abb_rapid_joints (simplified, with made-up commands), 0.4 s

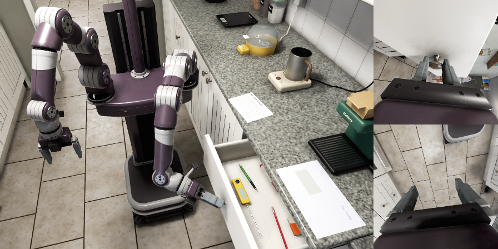R joints 26 4 29 109 -1 38 -26, 347 -332 171, -1 -1 -100, 0 100 -1, 94. L joints -24 68 17 66 89 -69 -143, 612 176 63, 54 78 -30, 47 1 88, 35. Torso joints 652. Camera 1073 -44 942, -70 17 -70, 24 97 -1
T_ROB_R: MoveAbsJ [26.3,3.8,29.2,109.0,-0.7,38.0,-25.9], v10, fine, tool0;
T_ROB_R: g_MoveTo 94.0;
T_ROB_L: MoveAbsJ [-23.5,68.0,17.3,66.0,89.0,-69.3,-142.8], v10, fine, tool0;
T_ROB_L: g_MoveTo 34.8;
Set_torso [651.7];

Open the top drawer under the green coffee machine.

T_ROB_R: MoveAbsJ [26.3,4.0,29.2,108.8,-0.7,38.1,-25.8], v10, fine, tool0;
T_ROB_L: MoveAbsJ [-32.4,77.2,10.0,54.4,98.4,-73.6,-152.4], v300, fine, tool0;
T_ROB_L: g_MoveTo 24.6;
